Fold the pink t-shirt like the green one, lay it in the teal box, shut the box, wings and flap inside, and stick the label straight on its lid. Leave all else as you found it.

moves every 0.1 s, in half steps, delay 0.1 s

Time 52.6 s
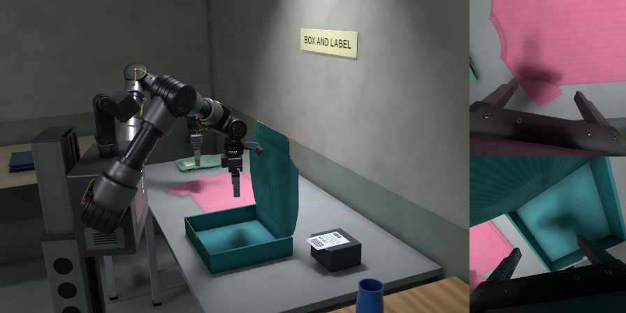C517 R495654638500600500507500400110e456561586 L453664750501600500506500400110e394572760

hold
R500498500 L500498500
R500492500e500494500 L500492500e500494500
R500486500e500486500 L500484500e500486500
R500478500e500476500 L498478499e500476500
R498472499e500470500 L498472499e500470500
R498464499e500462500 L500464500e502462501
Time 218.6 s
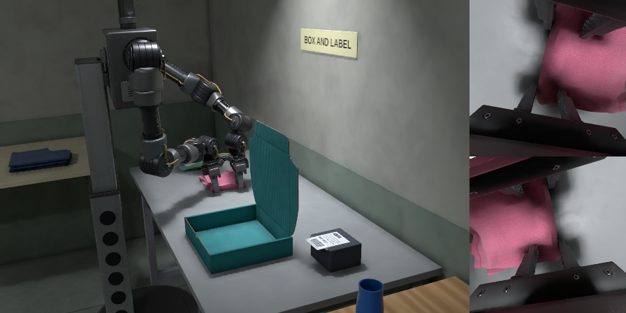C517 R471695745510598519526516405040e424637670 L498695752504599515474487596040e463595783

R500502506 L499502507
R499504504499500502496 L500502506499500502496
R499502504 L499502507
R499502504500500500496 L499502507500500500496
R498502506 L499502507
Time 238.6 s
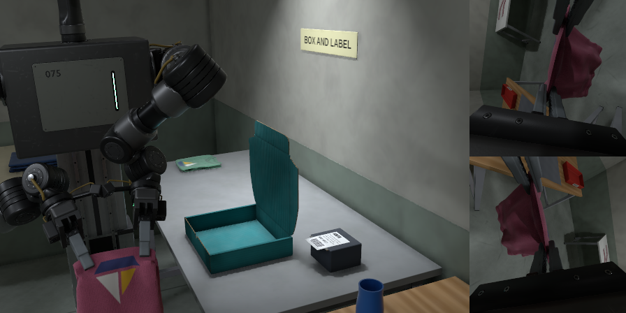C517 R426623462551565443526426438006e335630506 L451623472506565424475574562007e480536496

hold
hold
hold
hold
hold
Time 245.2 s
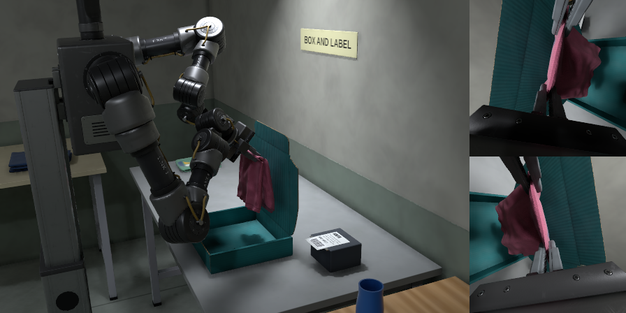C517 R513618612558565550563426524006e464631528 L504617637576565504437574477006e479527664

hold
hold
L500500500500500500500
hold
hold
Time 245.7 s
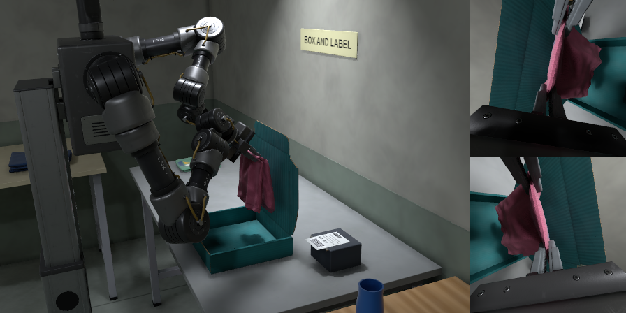C517 R513618612558565550563426524006e464631528 L504617637576565504437574477006e479527664

hold
hold
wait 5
R506508505 L506506505e498502511
R513514509 L512514511500498500500e496506526
R518520510498502499500 L517522514e494516540
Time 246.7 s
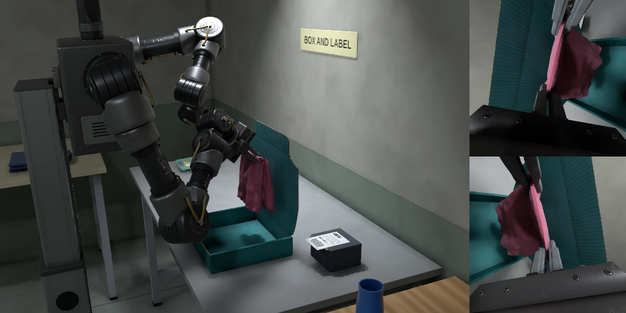C517 R514618612558565550563426524006e464631528 L505618638576565505437575477006e479527665

R516522512 L517524514
R518526510 L517526514500498500500
R515528510 L516526512
R513528509 L512528511499498502500
R512530508 L511528509e490540547
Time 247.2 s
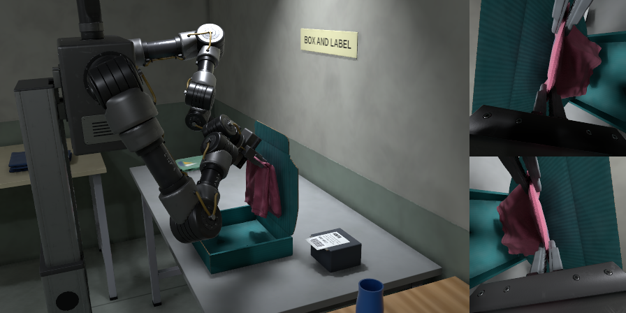C517 R519624615559565549562426524006e472628523 L509625641576565506438575477006e478533674

R511532509e544476474 L511532509500498500500e485554551
R509536508498502499500e560458468 L511536509e483562549
R512536505e573442463 L511538509500498500500e484552539
R509548502e561456476 L509542505
R508542499e557456481 L506538502500500500500
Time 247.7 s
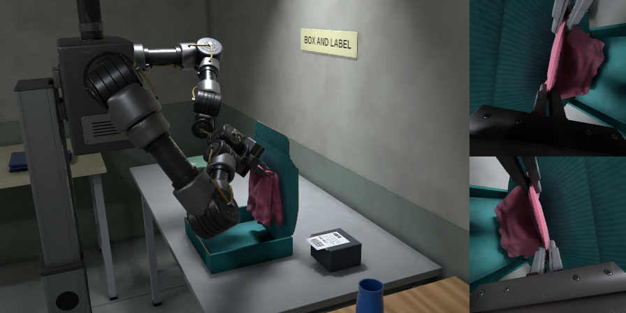C517 R522633618560565548562425523006e484621518 L512633643575565508438574476006e474545685

R503542500499500502500e539468489 L502540501502498501500e490540515
R493542496497500503500e522480496 L493540499500498503500e487550518
R484540494495502503500e511490496 L484540497499498504500e488548511
R475538492495502503500e505494497 L477538493499498504500
R472536489496502505500e505494497 L470536489499498507500
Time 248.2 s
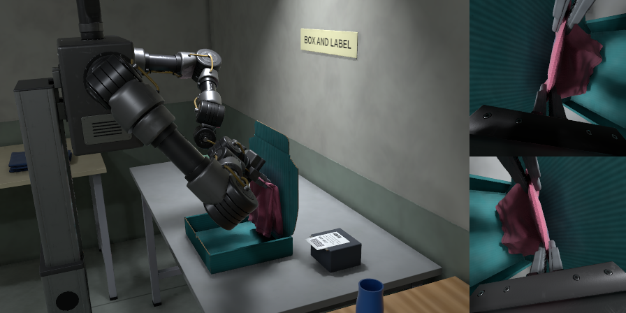C517 R521642617559566546563426524006e494613514 L512642643574567509437574476006e472555689

R469536486496500505500e504496495 L468534488499498507500
R469532486495500506500e498502496 L471532488499498507500
R468532488496502507500e493506496 L471530488499498507500
R467530489496502507500e493506496 L467530489499498507500
R464530487495500506500e493506496 L465530488499498507500
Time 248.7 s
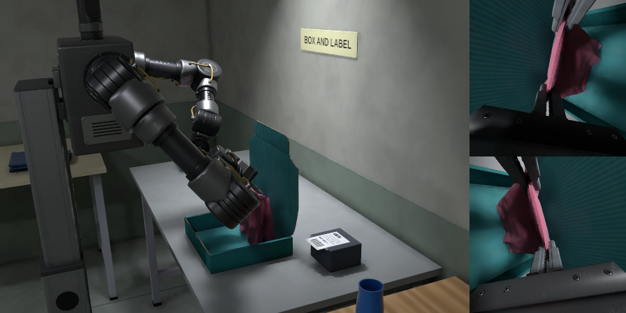C517 R514650614557570543567430525006e495612514 L504651640570571509433570475006e472564686

R464528487495500506500e494504498 L464530487498498509500
R463530484495502506500e494506498 L464530487498498509500
R465530485496502507500e494506498 L464528487498498509500
R464530487496500507500e493506496 L465530488499498507500
R467528487495500506500e491506498 L468528488499498507500
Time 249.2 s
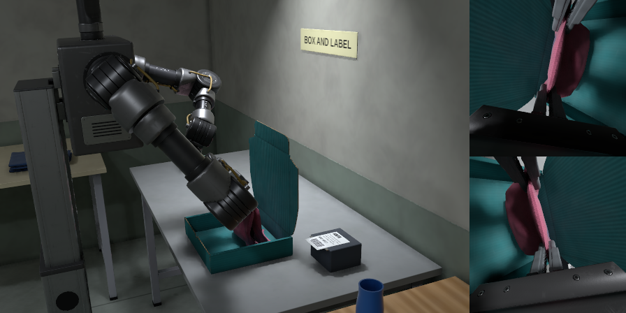C517 R505659611553575540571435527006e494613514 L495659636565576509428564473006e470572682

R478518492e493506499 L480518493499498504500
Re494506498
Re495504496
Re495502496
Re497502497 L500500500
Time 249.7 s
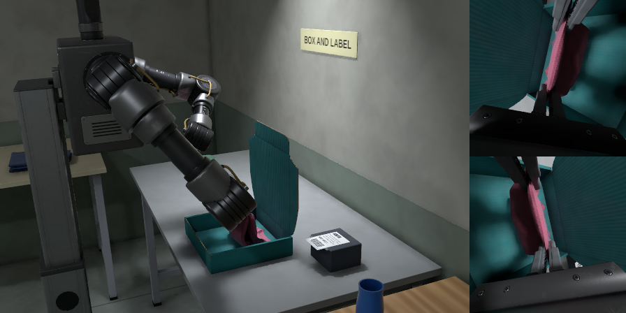C517 R501662609551577538573437528006e494613514 L491662635563577509427562472006e469577680

Re497502497
Re497502497
Re497502497
Re498502496
R496504499 L496504499
R490510496497500503500 L490510496500500503500
R484516494498500506500 L484516494499498504500
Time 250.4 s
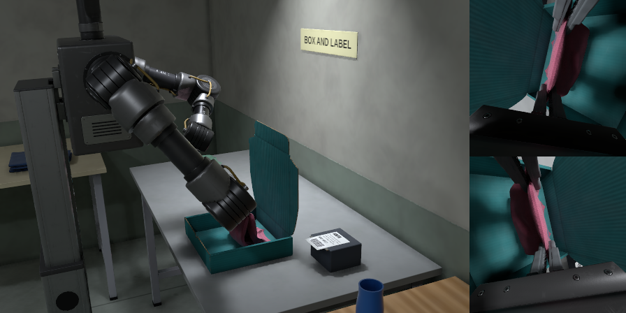C517 R501662609551577538573437528006e494613514 L491662635563577509427562472006e469577680

R479520490498500506500 L480520493499498507500
R478522489498500506500 L477522490499498507500
R479522490498502506500 L478522492499498507500
R477526490496502507500 L478524492498498509500
R477526490495500506500 L477526490498500509500
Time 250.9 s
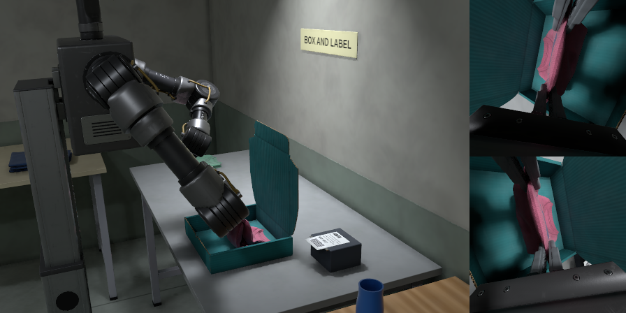C517 R496667607548580537576441529006e489617513 L486667633559580509424559471006e468581678

R475528489495500506500 L477528490499500507500e497514492
R475528489496500507500 L475528489499498507500e498516487
R475530489496500507500 L475528489498498509500
R475530489496500507500 L475528489498498509500
R475528489496500507500 L474530490498498509500
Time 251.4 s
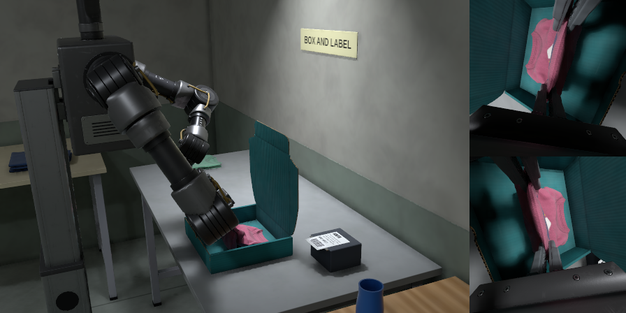C517 R491674605543584534579447530006e482621511 L481674630553584509421553470006e467585676

R475530489496502507500 L474530490498498509500
R475530489495502506500 L475528492499500507500
R477530490495500506500 L477528490499500507500
R478528492496500505500 L478530492499500507500e482524505
R480528493498500506500 L481528491499498507500e482526511
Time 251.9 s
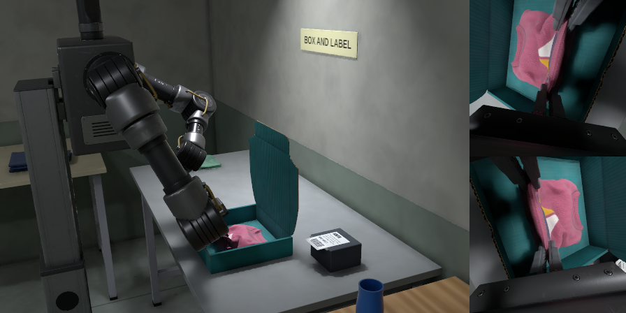C517 R485681602539587530582452531006e477624510 L475681628548587508418548469006e464590675

R481526494498500506500 L481528494498498506500e483520507
R483528493498500506500 L484526494498500506500
R487526494499500504500 L487526494
R488524495499500504500 L488524495499500504500e492512506
R491518495 L491518498497500503500e489512509
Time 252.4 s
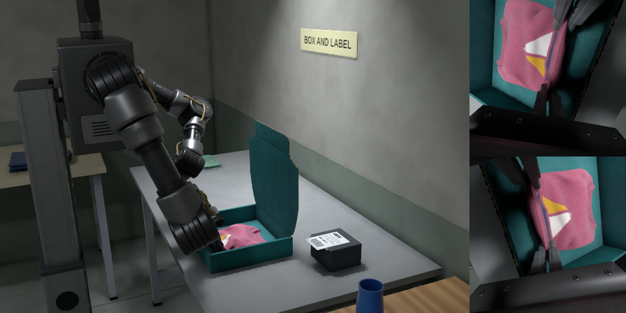C517 R481688601536589529584456532006e472626509 L471688627544589508416544468006e461595675

R494510498
R498502499499500502500
L500500500
hold
hold
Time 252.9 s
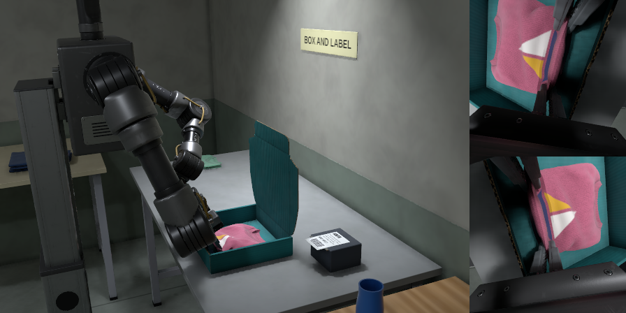C517 R479690600534590528585458532006e470627509 L470691626543590507416543467006e460596677

hold
hold
hold
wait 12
R503502503 L502502501
R507504504 L506504502e492504509
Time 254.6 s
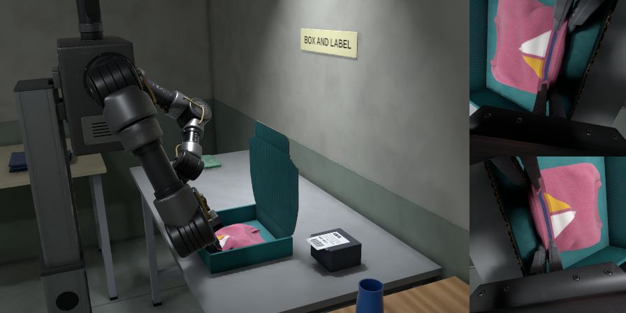C517 R479690600534590528585458532006e470627509 L470691626543590507416543467006e460596676

R509504505 L509504505e490504515
R510504504 L509504505e490504515
R509504502 L509504505e495500509
R509504502500500500505 L510504504500500500510
R509502502 L509500505502500501506
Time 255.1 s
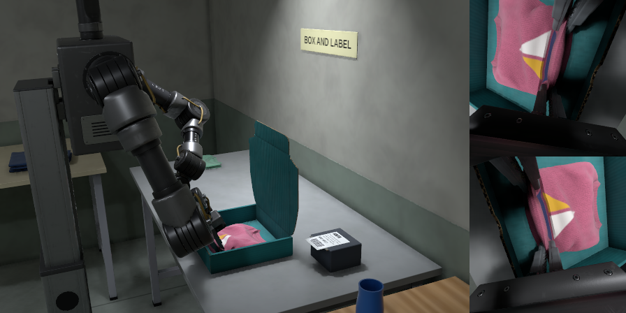C517 R481691601534590528585458532006e469628510 L471691627543590507416543467006e458597679

R506500502500500500514 L506498502500500503514
R506496502 L506496502499500502500
R503494503500500500505 L506494502500500500520
R503494503 L503494503500500500500
R503492503 L502494501
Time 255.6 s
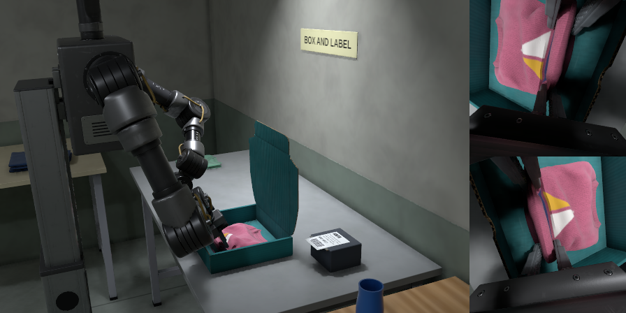C517 R483691602534590528585458532025e469628510 L473690628543590507415543468006e458596679

R501484498 L498486499
R494474495 L494474498
R491468492 L490468499
R491466492 L490466499
R492468493 L489466498
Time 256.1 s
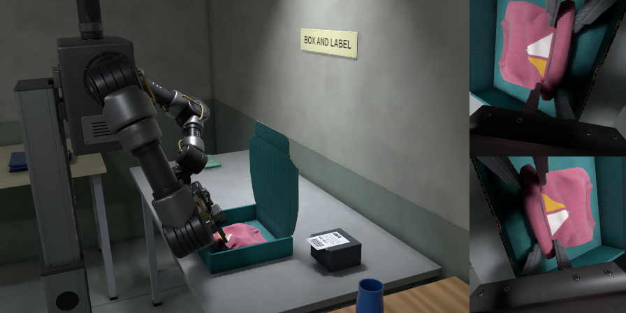C517 R482685601534590528585458532025e469628508 L472685627542590507415542468026e458596681

R492468493 L489468498e505502486
R492468493 L491468498e518490476
R492466493 L491468498e529478467
R492468493 L491466498e537468461
R491468492 L490468496e543456450
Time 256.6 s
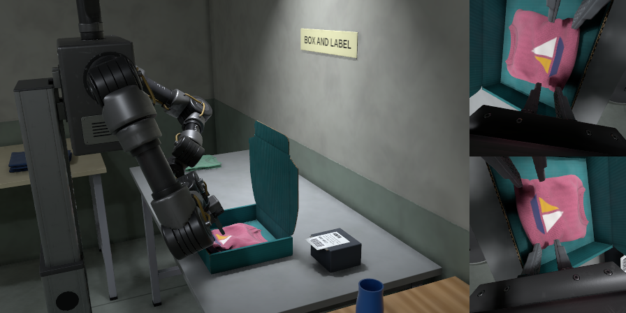C517 R480677599534590528585458532025e469627506 L469677627542590506415542468026e460595678

R491468492 L491468498e550444443
R492470493 L490470499e547440440
R494480495 L493480499e531458458
hold
L499500502
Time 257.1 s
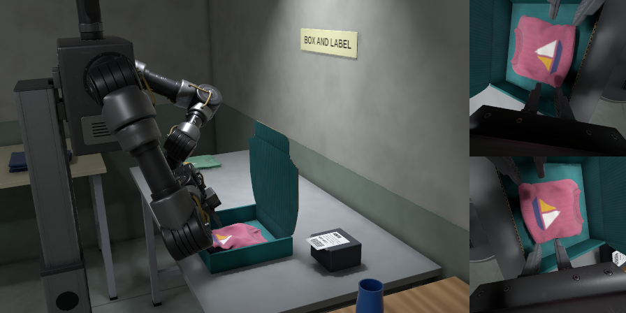C517 R478670597534590528585458532025e468627505 L467670626542590507415542468026e471583666

hold
R500500503
hold
hold
hold
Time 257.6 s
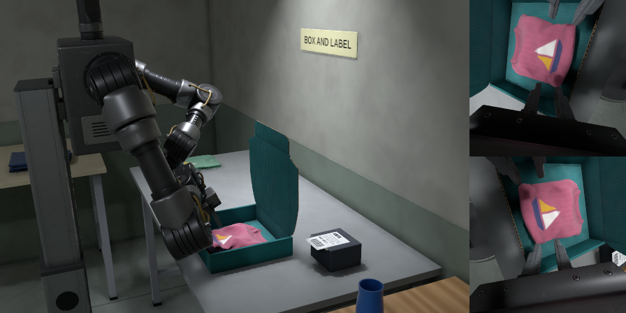C517 R478670598534590528585458532025e469627505 L467670627542590507415542468026e471582666

hold
hold
hold
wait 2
R505502504499500502497 L505504504500500503496e501492511
R509506508496500505500 L510508506499500504491e502486525
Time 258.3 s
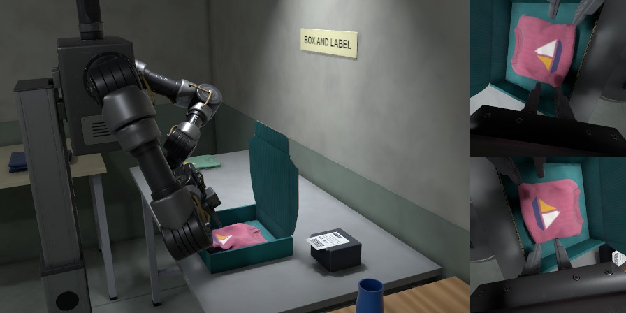C517 R478670598534590528585458532025e469627505 L467670626542590507415542468026e471583666

R512510511495500506500 L513510509496498507500
R512512511495500506490 L512510508495500509495
R515512510495502506500 L512512508495500509500
R515514508493502508496 L513514506495500509496
R513514506493502508500 L512514505496500510500
